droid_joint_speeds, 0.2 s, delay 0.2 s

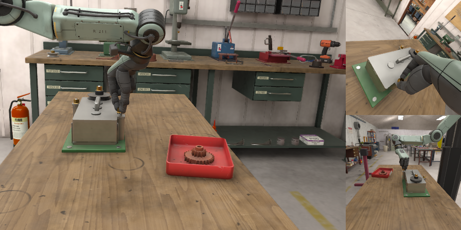R joints 74 33 58 33 -107 -114, 315 -471 113, 0 0 -100, 71 70 0, 2, tips 20 41 149, 21 71 151, 8 54 76, -13 52 67. Torso joints 834. Base. Camera -639 -775 364, 95 15 -26, 17 -98 6

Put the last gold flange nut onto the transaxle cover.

[0.00, 0.01, -0.07, -0.01, 0.05, -0.04, 1.00, 0.000, 0.000, 0.000, 0.000, 0.000, 0.000, 0.000, 0.000, 0.000, 0.000, 0.000, 0.000, 0.000, 0.000, 0.000, 0.00]
